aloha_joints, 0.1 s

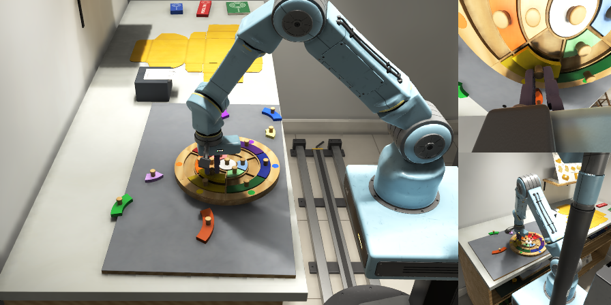R joints -5 41 -18 110 14 37 42, 539 -67 67, 0 1 -100, -99 -16 -1, 13. Torso joints 520. Base. Camera 468 958 859, 2 -81 -58, -100 -2 0
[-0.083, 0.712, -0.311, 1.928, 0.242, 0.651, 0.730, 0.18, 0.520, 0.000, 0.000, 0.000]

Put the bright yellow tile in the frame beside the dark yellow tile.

[-0.077, 0.728, -0.304, 1.927, 0.253, 0.636, 0.729, 0.00, 0.520, 0.000, 0.000, 0.000]
